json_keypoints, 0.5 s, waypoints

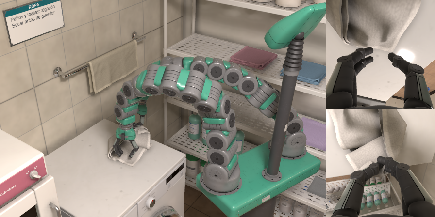R 521 379 953, 15 16 -98, 92 33 19, 0, tips 0 -1 145, 12 0 146, -12 13 147. L 399 501 910, 0 6 -100, -76 -65 -4, 33, tips 0 26 146, 12 -24 147, -12 -24 147. Camera -899 1138 2051, 71 -46 -53, -55 -84 0
{"right": {"points": [503.9, 360.1, 1069.8, 512.3, 376.1, 950.8, 530.7, 382.7, 954.6], "thumb": [0.0, -1.5, 145.1], "index": [11.5, 0.2, 146.3], "middle": [-11.5, 13.1, 146.6]}, "left": {"points": [399.3, 493.2, 1030.2, 378.6, 483.8, 909.4, 419.0, 518.0, 911.4], "thumb": [0.0, 25.6, 145.5], "index": [11.5, -24.5, 146.9], "middle": [-11.5, -24.5, 146.6]}}

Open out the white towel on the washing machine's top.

{"right": {"points": [503.8, 360.3, 1069.8, 512.2, 376.2, 950.7, 530.6, 382.8, 954.6], "thumb": [0.0, 21.7, 130.2], "index": [11.5, -18.2, 135.5], "middle": [-11.5, -7.2, 137.9]}, "left": {"points": [389.4, 490.7, 1004.0, 371.0, 482.4, 883.4, 406.2, 514.3, 885.2], "thumb": [0.0, 23.5, 145.5], "index": [11.5, -22.2, 146.9], "middle": [-11.5, -23.4, 146.7]}}
